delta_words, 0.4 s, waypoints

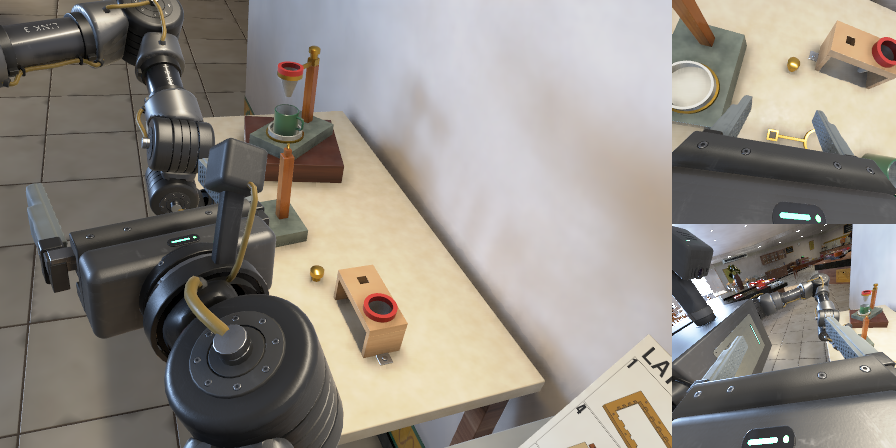R -117 253 345, -54 7 84, 84 5 53, 110. L -57 670 775, 59 75 28, 44 -1 -90, 85. Base. Camera 1567, 8 61 79, 99 -13 0

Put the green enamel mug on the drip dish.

R near 1 L right 14 up 4 near 153 cw 6 tipleft 1 B500500500
